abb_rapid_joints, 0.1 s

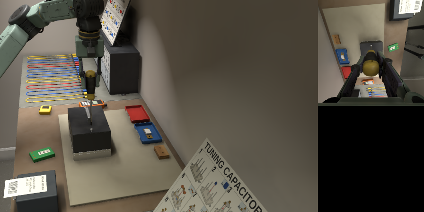R joints -55 122 62 103 -128 -107 -147, 609 -54 310, 1 3 -100, -100 7 -1, 31. Torso joints 617. Base. Camera 473 -1078 750, 31 84 -45, 95 -31 7
MoveAbsJ [-55.1,121.6,61.9,103.4,-127.5,-106.7,-147.4], vmax, fine, tool0;
g_MoveTo 30.8;
Set_torso [617.1];
Set_base [0.0,0.0,0.0];

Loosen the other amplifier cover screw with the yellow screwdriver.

MoveAbsJ [-52.0,115.8,58.3,103.4,-123.3,-111.7,-126.0], vmax, fine, tool0;
g_MoveTo 21.7;
Set_base [0.1,0.0,0.0];
